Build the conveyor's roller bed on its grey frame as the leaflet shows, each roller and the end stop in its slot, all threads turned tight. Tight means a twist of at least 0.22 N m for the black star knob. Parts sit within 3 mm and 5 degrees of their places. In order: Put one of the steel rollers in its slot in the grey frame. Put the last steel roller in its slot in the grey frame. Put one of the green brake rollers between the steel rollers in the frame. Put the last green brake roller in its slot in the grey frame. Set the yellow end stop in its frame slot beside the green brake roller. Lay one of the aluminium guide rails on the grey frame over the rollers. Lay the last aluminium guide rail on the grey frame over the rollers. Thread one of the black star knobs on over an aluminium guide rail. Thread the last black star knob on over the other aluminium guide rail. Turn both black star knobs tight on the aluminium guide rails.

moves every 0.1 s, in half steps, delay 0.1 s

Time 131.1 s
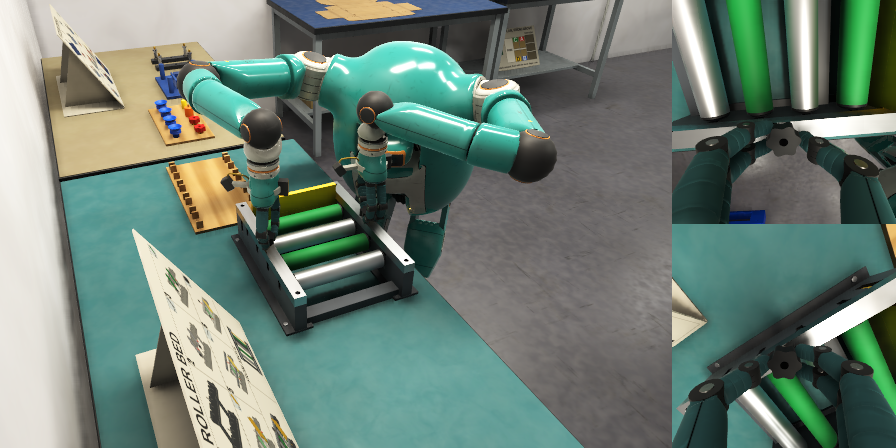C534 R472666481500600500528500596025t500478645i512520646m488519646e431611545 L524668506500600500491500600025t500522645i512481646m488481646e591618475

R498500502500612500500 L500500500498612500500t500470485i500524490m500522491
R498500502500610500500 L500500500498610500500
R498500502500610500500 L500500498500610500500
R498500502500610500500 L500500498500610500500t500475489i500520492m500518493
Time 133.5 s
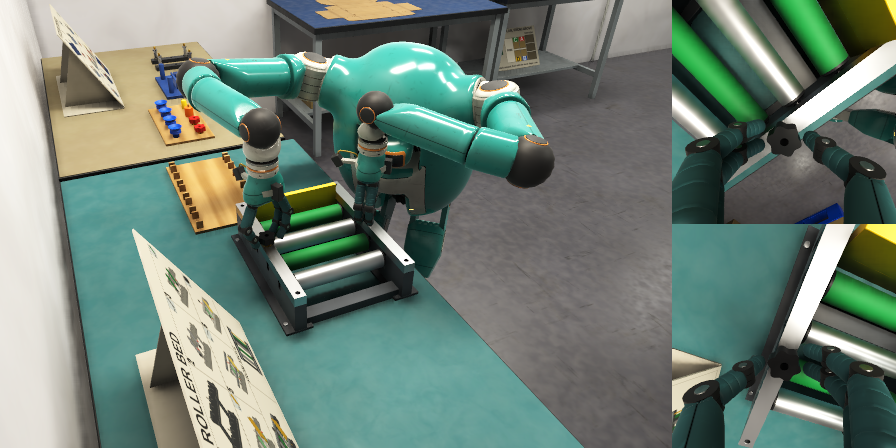C534 R472667481500600500549500587041t500471646i512529646m488528647e431611545 L524668506500600500508500600041t500530646i512472647m488471646e591619475

R500500500500396500500 L500500500502392502500
R500500500500394502500 L500502500500392500500
R500500500500394502500 L500500500500392500500
R500500500500396500500 L500500500500392500500e504482501
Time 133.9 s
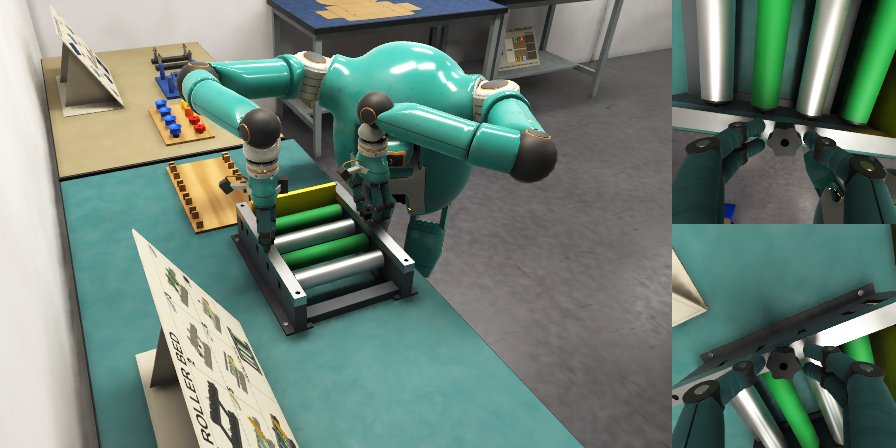C534 R472666481500600500481500598041t500471646i512529646m488528647e431613545 L524668506500600500440500580041t500530646i512472647m488471646e592618475

R502500500500396500500 L500500500502392500500
R500500500500394502500 L500498500502390500500
R500500500500394502500 L500500500500390500500
R500500500502396500500e500502500 L500500500500392500500
